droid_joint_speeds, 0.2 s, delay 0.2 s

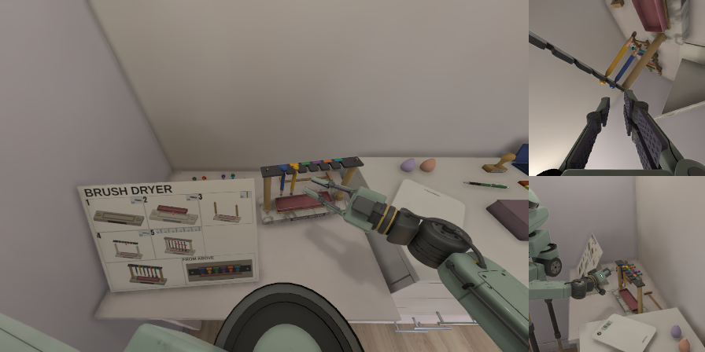R joints 113 101 -95 136 7 43 46, 561 -18 220, 42 90 -12, -77 29 -57, 22. Torso joints 611. Base. Camera 234 23 564, 68 20 -71, 28 -96 0

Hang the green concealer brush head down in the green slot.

[-0.30, 0.10, 0.49, -0.16, -0.46, 0.41, -0.76, 0.81, -0.001, 0.000, 0.000, 0.00]
